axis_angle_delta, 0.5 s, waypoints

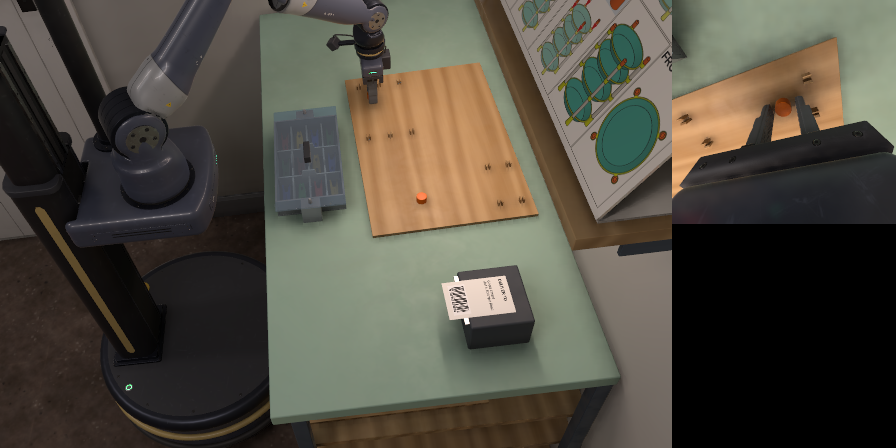R 555 231 862, 0 1 -100, 1 100 1, 33. Base. Camera 458 -1029 1922, -1 63 -77, 99 -8 -8

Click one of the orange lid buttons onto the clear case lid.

position: 0.0 0.0 -0.1; gripper: 0.0
base: 0.0 0.0 0.0
